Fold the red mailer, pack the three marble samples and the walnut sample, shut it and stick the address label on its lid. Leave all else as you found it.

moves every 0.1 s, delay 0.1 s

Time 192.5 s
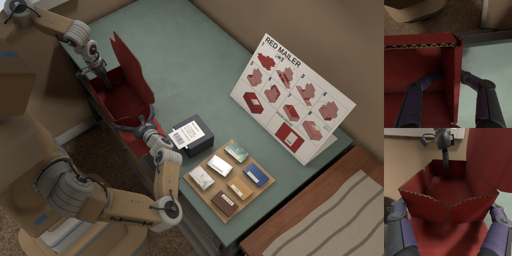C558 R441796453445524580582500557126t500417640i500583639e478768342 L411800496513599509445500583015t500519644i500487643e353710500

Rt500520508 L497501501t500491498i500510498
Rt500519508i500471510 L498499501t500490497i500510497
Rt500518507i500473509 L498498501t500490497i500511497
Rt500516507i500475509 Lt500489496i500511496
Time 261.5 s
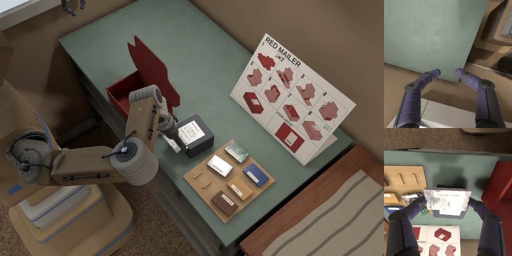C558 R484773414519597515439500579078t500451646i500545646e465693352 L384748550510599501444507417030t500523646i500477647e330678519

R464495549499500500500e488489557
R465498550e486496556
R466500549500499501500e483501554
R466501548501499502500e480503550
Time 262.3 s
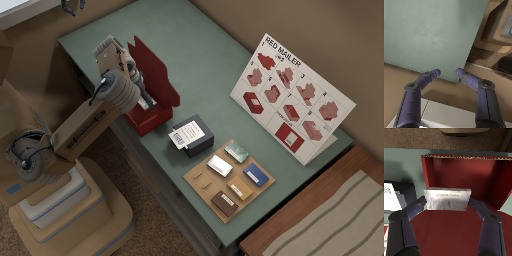C558 R453774461517598512439501579078t500451646i500545646e447691404 L384748551510599501444507417030t500523646i500477647e330678519

R486545520
R494552509
R499543501502500500500
R501529498
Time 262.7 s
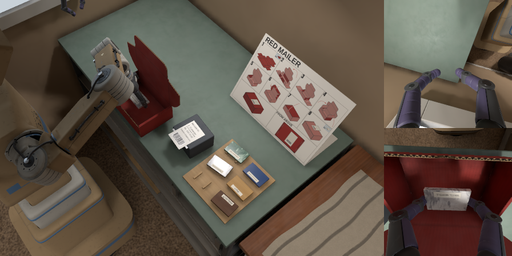C558 R447794469517598512439501579078t500451646i500545646e445705412 L384748551510599501444507417030t500523646i500477647e330678519

R501517497
R500510498
R501504498
hold
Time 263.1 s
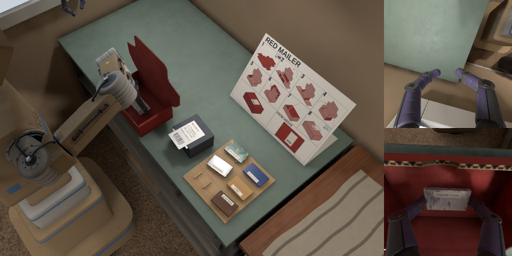C558 R447801469517598513439500579078t500451646i500545646e446708413 L384748551510599501444507417030t500523646i500477647e330678519

hold
Rt500520498i500471495
Rt500499500i500500501
R500500498499500500500t500498500i500502500
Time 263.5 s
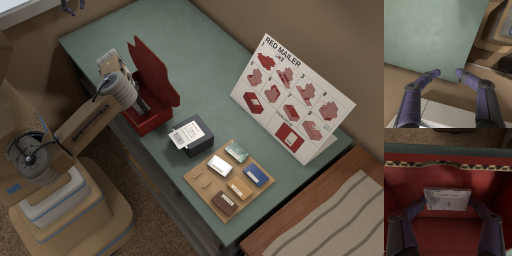C558 R447801469517598514439499579079t500450646i500545646e446708412 L384748551510599501444507417030t500523646i500477647e330679519

Rt500496500i500504500
Rt500493500i500511500
Ri500513500
Rt500497500i500514500
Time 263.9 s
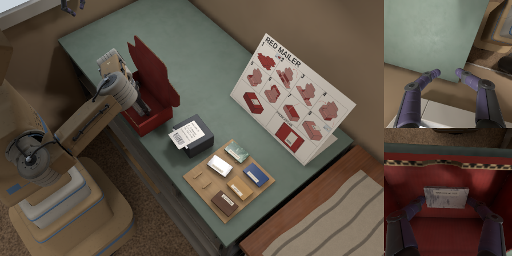C558 R447801469516598513439500579089t500443646i500549647e446709412 L384748551510599501444507417030t500523646i500477647e330679519

Rt500501500i500511499
R500500498
hold
R500485498i500502500
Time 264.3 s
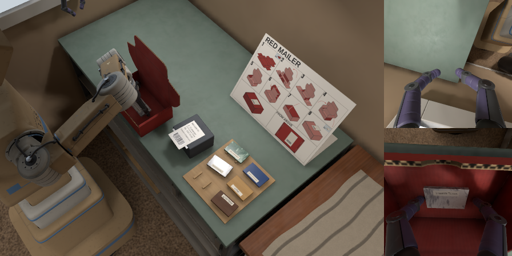C558 R447801469516598513439500579101t500443646i500560646e446709413 L384748551510599501444507417030t500523646i500477647e330679519

R500461498i500501500
R502444495i500496500
R506442490500499500500i500495500
R515453479e508469476
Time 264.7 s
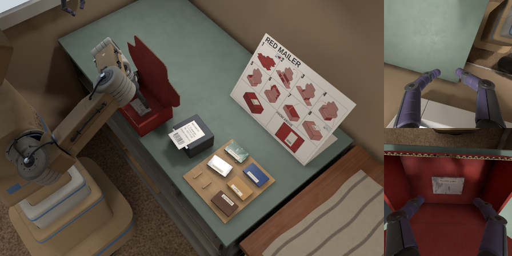C558 R449781467517598513438500578099t500443646i500559646e446696407 L384748551510599501444507417030t500523646i500477647e330678519

R527472464500499500500i500497501
R534487453499498500500
R536496450499497501500
R536501451
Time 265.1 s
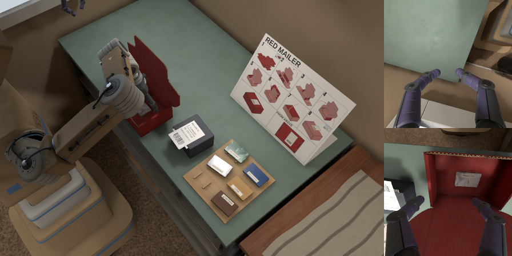C558 R462774450516598514436500576097t500443646i500556647e457690389 L384748550510599501444507417030t500523646i500477647e330678519

R536502450499498500500e520503453
R538501451499497500500e515502454
R539501454500497500500e511505457
R542502457500497500500e508508462
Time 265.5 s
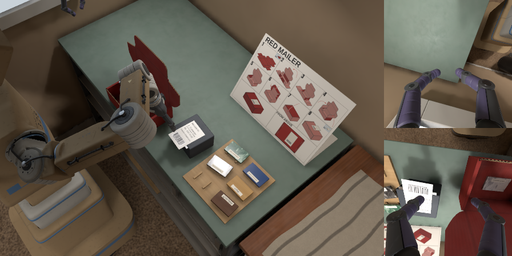C558 R477775431515598514433500574097t500443646i500556647e463691372 L384748550510599501444507417030t500523646i500477647e330678519

R545503461499497499500e506509470
R548503463499497499500e504508477
R549503465500497500500
R550503466500496499500
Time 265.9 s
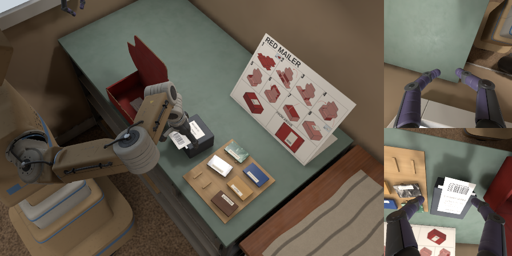C558 R497777414514598515429499571097t500443646i500556647e466694356 L384748550510599501444507417030t500523646i500477647e330678519

R549503467500495499500
R548508470500495499500e506517508
R548515473499495499500e508525520
R535520482499496498500e507526523
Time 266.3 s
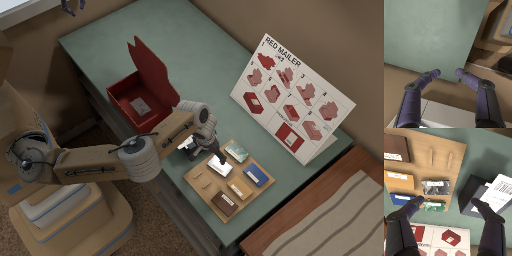C558 R519780400512598516424499565097t500443646i500556647e468700354 L384748550510599501444507417030t500523646i500477647e330679519

R518522493
R506517501
R500506502500500499500
R498500501
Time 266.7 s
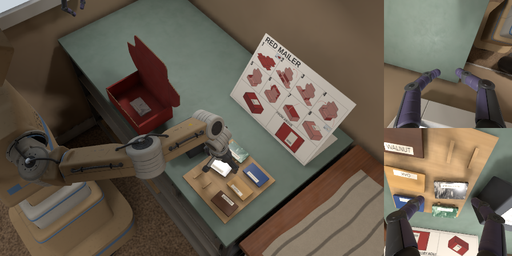C558 R527789397513598516422500563097t500443646i500556647e470709360 L384748550510599501444507417030t500523646i500477647e330678519

hold
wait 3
R497498500
hold
R498498500
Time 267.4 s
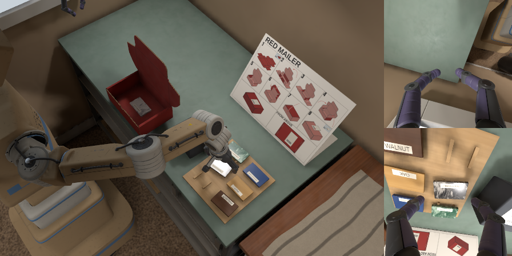C558 R527789397513598516422500563097t500443646i500556647e470709360 L384748550510599501444507417030t500523646i500477647e330679519

hold
hold
R497512502
R496525504500501500500
R497525504
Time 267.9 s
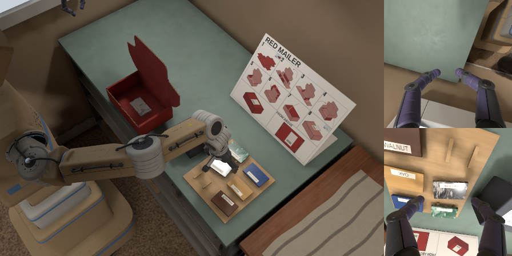C558 R527791398513598516422500563097t500443646i500556647e470710360 L384748550510599501444507417030t500523646i500477647e330678519

R499518503
R499508502
hold
hold
